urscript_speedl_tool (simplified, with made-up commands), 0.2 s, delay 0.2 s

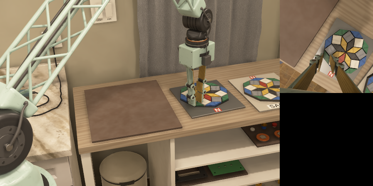R 187 749 1315, 0 100 1, 79 0 62, 31. Camera 792, -3 48 88, 100 6 0

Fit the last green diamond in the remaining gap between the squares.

speedl(in_tool([-0.002, 0.004, -0.215, -0.01, 0.00, 0.04]), a=5)
rq_move(153)
